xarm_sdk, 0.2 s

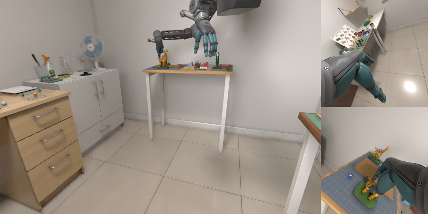R 483 -535 944, -1 -14 -99, -17 -98 14, 11, tips 15 28 125, 15 65 125, 6 44 74, -10 40 66. L 272 409 1017, 7 -4 -100, 27 -96 6, 96, tips 15 12 123, 21 -106 124, 4 -106 125, -13 -107 122. Base. Camera 443 1232 1063, 3 -94 -34, -100 -1 -3
right.set_servo_cartesian([483.5, -535.3, 944.4, 172.1, -0.6, -10.1])
right.set_gripper_position(97)
right.move_thumb(14.6, 28.3, 124.8)
right.move_index(15.4, 65.0, 125.3)
right.move_middle(5.9, 43.7, 74.4)
right.move_ring(-9.9, 40.0, 65.7)
left.set_servo_cartesian([272.3, 409.4, 1017.3, 176.6, -3.4, 16.0])
left.set_gripper_position(850)
left.move_thumb(15.0, 12.0, 123.1)
left.move_index(21.1, -105.6, 124.2)
left.move_middle(4.0, -106.2, 125.3)
left.move_ring(-12.6, -106.9, 121.5)
base.move(0.0, 0.0, 0.0)

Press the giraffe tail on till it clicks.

right.set_servo_cartesian([483.4, -535.3, 943.4, 172.1, -0.5, -10.1])
right.set_gripper_position(99)
right.move_thumb(14.5, 28.4, 124.8)
right.move_index(15.3, 64.6, 125.2)
right.move_middle(5.8, 43.8, 74.6)
right.move_ring(-9.9, 40.0, 65.8)
base.move(0.0, 0.1, 0.0)
